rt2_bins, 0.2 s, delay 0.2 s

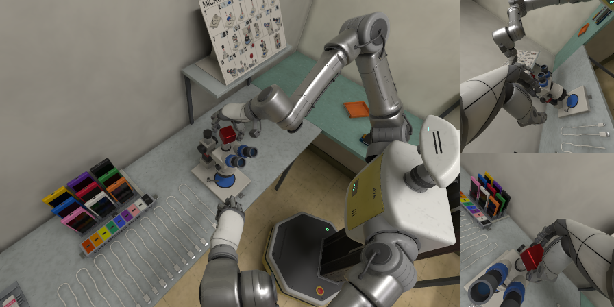R 640 7 364, 5 -4 -100, 99 -15 6, 69, tips 12 8 134, 25 94 136, 7 93 136, -11 43 68. L 547 279 339, 37 -40 -83, 6 91 -41, 48, tips 13 -19 134, 25 -83 135, 7 -83 135, -11 -44 71. Base. Camera 501 491 995, 13 -54 -83, -94 -34 7

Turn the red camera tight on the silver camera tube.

0 127 128 128 125 130 203 80 128 128 128 128 128 128 128 128 128 128 128 128 128 128 128 128 128 128 138 128 128 128 128 128 128 128 128 128 128 128 128 128 128 128
